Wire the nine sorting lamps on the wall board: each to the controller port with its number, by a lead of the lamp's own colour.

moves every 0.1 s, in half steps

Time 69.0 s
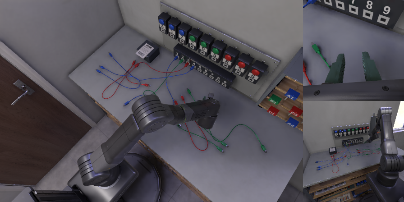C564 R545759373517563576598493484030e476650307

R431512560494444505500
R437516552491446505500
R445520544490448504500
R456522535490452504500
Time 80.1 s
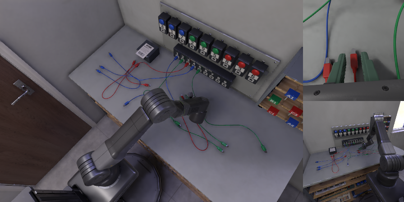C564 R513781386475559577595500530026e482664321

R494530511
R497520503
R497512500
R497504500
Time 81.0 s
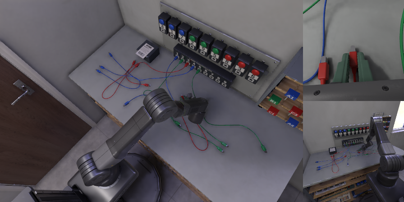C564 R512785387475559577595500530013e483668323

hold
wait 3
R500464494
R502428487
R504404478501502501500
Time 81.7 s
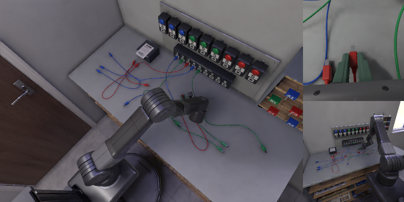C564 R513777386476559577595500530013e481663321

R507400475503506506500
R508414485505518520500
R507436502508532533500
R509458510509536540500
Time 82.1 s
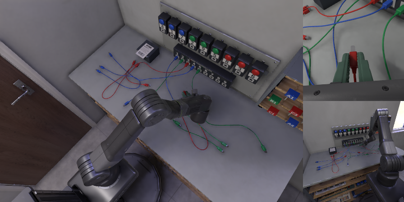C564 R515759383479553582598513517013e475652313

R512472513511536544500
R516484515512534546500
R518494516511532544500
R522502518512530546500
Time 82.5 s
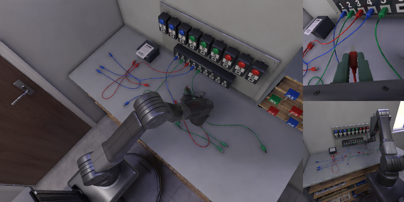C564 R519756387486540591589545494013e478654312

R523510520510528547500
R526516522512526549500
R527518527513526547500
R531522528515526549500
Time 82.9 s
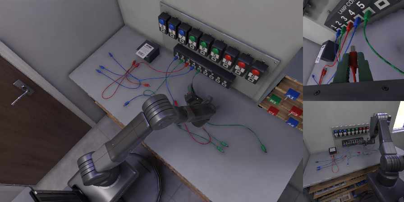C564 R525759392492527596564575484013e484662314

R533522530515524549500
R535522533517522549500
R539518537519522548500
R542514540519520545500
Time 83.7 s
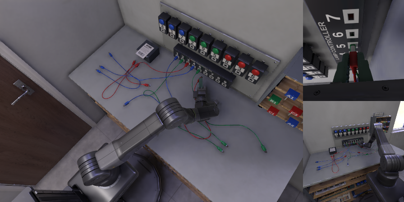C564 R542766408509501600502600499013e494685321

R503498503
hold
hold
R508498512500502500500
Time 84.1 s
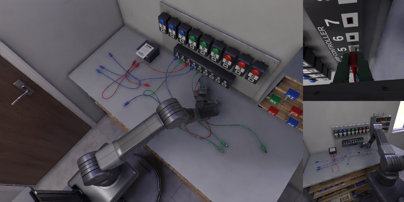C564 R542766408509500600500600500013e494686321

R517498522
R516500521499502499500
R511498515
R508498512
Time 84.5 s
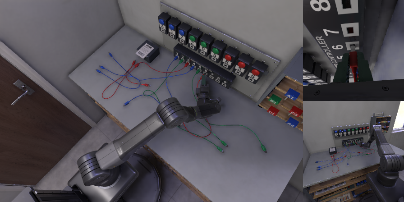C564 R546765412510500599500600500013e494688323

R509498513
R511498515
R513498518
R512498516
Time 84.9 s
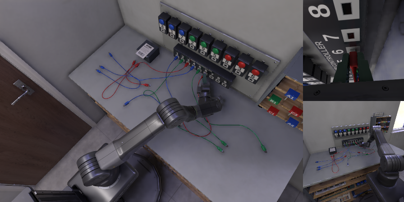C564 R547765414510500600500600500013e494691323

R513498518
hold
hold
R504498507
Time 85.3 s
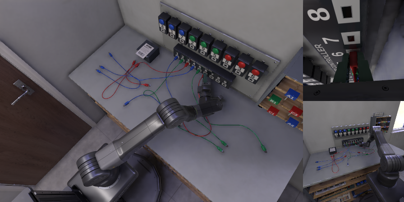C564 R548765415509500600500600500013e494691324

R501498504
R497498500
R494498497
hold
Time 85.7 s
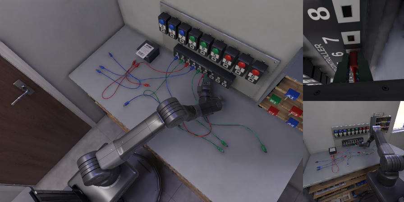C564 R548765415510500599500600500013e494690324

hold
R496498498500500500517
hold
R497498500
R496498493
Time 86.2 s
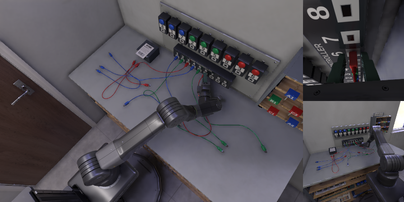C564 R548766415511500599500600500030e494690324

R493496466
R489496434499500499500
R477494413493498493500
R460490409485496487500
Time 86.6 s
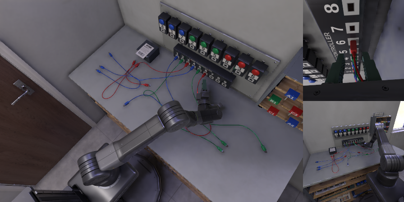C564 R545765400510503599504600496030e495684317

R426482440478490479500
R396474478476484473500
R381472506477478472500
R377476520481474476500
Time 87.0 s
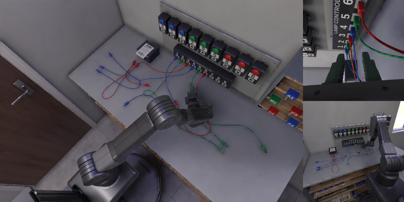C564 R523760395500519598524595482030e487667315

R378478530485474478500
R379480534487472477500
R381482535488470478500
R382484537491470478500
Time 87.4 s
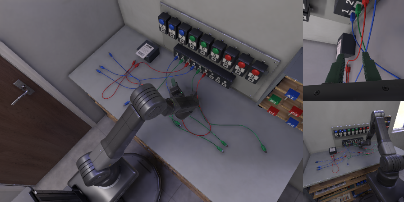C564 R497756403484529594543588480030e474655321

R382486540494470478500
R383488541497468479500
R385492540498466477500
R386494541498466477500
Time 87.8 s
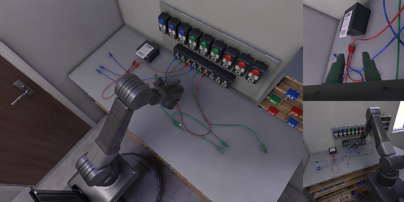C564 R472754412467535588561579491030e462649329

R385494543501466477500
R386496541501466477500
R386500541504466478500
R388500543505464476500
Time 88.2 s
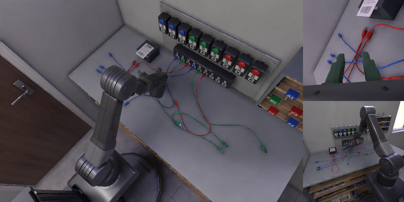C564 R447754422453541578574566510030e449647337

R389504544507464475500
R390506543510464475500
R390508543511464476500
R392510544513464475500
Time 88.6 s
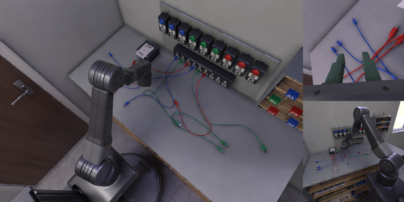C564 R423756432441546566579550536030e437648346

R392514544514464474500
R393518543517464474500
R396522543518462473500
R400526542520462471500
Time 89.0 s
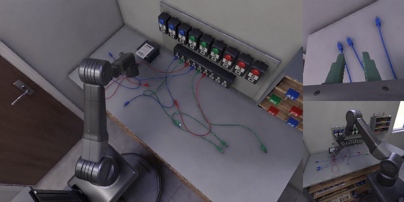C564 R402760441434551556574531560030e423653355

R412530540521466470500
R425530533521468473500
R446528524518474475500
R468522515515480481500
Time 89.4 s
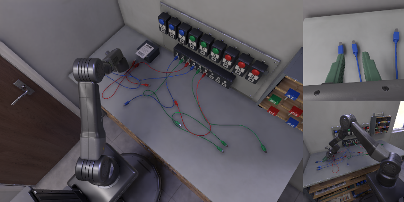C564 R385768449434558547560503580030e413659362

R486510505508490490500
hold
hold
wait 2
R502498496
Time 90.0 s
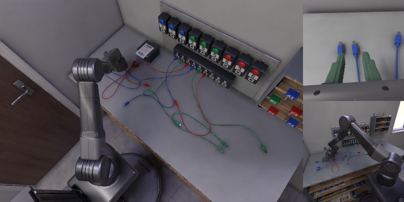C564 R384768450434559546558501582030e411661363

R503498494
hold
hold
hold
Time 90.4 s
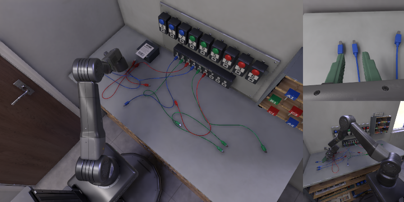C564 R384769449434559546558501582030e412661363

R472522520501496499496
R444548540501494499500
R441556540500492500500
R459546526500492500500
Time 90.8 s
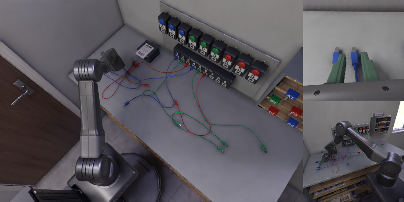C564 R374778457432559543553500585026e407670369

R478536515
R490528507
R496518501
R499512499
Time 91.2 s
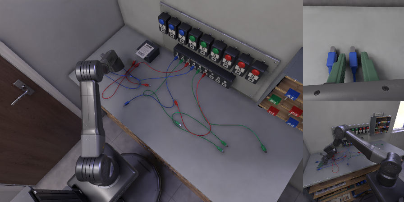C564 R372784459431559542553500585026e405677373

hold
hold
R500498497500500500474
hold
hold
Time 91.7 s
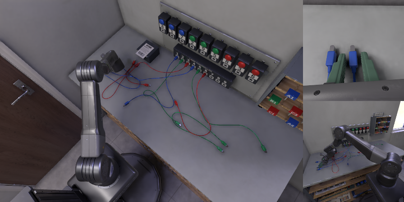C564 R372785459431559542553500585026e405678373

hold
hold
hold
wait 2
R507462499
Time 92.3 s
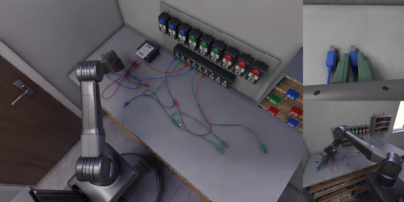C564 R372785459431559542553500585013e405678373

R518426499
R538404498
R558404499
R575408497498504504500
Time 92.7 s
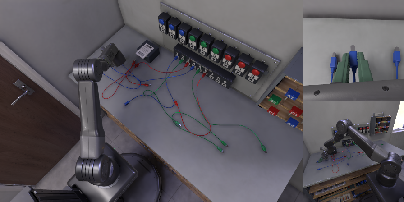C564 R380767459431559543553500585013e409666367

R585420490495508507500
R594434479489520518500
R601444468485534528500
R604450460483538529500
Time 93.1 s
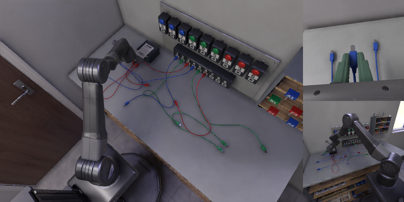C564 R400752455431554549565514575013e420657359

R604452454485536528500
R603458453485534528500
R604464451486534526500
R607468449489536526500
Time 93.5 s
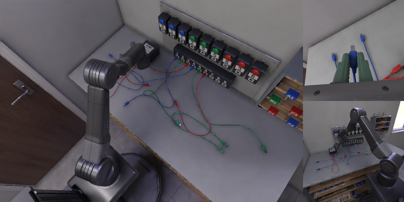C564 R420744447435547560576534556013e432649349

R607472446489536526500
R606478444490534525500
R607484446490534525500
R609490444492534526500
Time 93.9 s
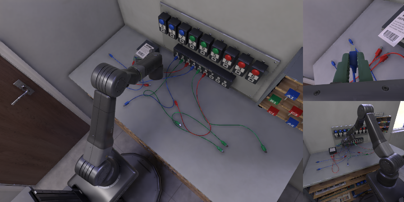C564 R447738434446540574579555528013e443644338

R610494443494534527500
R609500444494534527500
R609506444494534527500
R609512444497534527500
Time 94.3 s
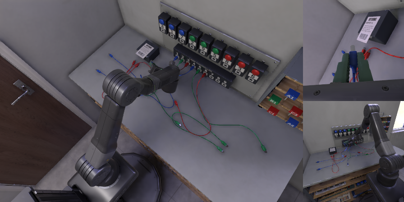C564 R472738422459534585570572505013e454644330

R609516447497534527500
R609522447499534528500
R607526449500532527500
R607532451503530527500
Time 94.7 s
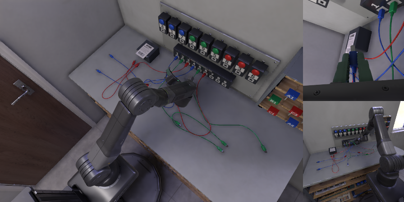C564 R496743410475527593552585489013e467650323

R607536454503530527500
R607542457506530527500
R605544461507528526500
R606548465510528526500
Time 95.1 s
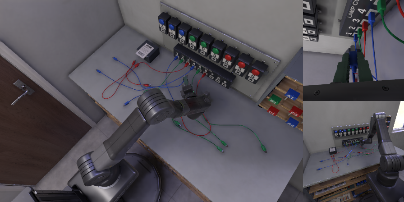C564 R520753401491520598530594483013e481661317

R605550472513526526500
R603548485516524526500
R595542497517520525500
R576528512519514521500
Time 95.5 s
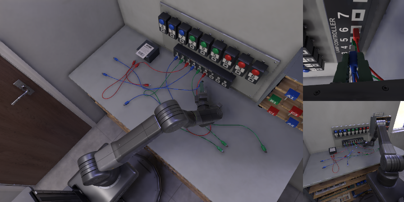C564 R543763397505509599507599491013e494679314

R553514522518510516500
R526504517511506509500
hold
hold
